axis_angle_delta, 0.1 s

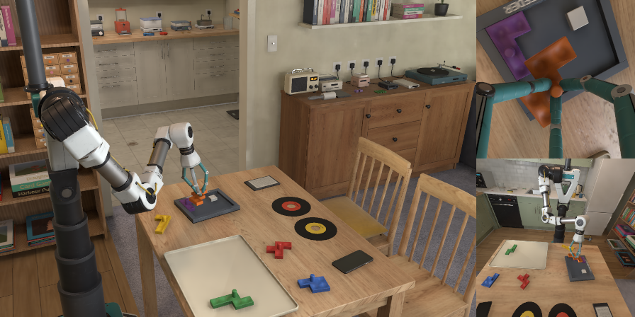R 537 92 853, 24 2 -97, 63 -76 14, 10, tips 0 -12 199, 9 7 199, -10 6 199. Base. Camera -83 -1588 1802, 39 82 -41, 90 -43 0

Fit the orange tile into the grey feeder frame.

position: 1.9 5.1 -0.7; rotation: 0.09 -0.03 -1.00 5.5; gripper: 0.0; thumb: 0.0 1.3 -0.5; index: -1.8 -1.0 -0.8; middle: 1.8 -1.0 -0.8
base: 0.0 0.0 0.0
